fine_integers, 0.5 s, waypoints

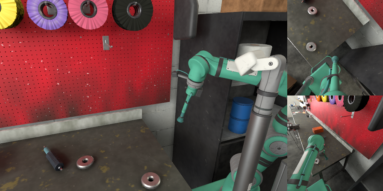R 289 220 249, 25 10 -96, 85 -50 17, 40. Camera -399 651 703, 88 -31 -38, -33 -94 0
28911,21993,24885,26585,15422,4151,4000

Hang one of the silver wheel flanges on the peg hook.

24286,29846,16229,21488,22289,5697,4000
